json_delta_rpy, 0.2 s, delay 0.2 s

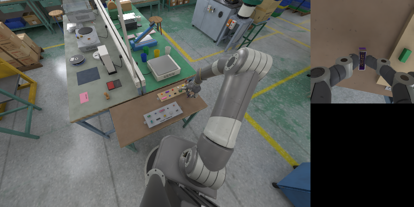R 644 67 68, 2 5 -100, 47 88 6, 7, tips 0 -16 176, 30 100 174, 0 14 178, -30 99 175. Base. Head 20 60. Camera 3 180 884, 47 17 -87, 34 -94 0

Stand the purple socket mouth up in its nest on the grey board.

{"arm": {"position": {"x": -37.2, "y": 24.3, "z": 2.2}, "rotation": {"roll": 0.1, "pitch": 0.7, "yaw": -1.9}, "grip": 0.00, "ring": {"ring_x": 0.0, "ring_y": -2.2, "ring_z": 0.7}}}
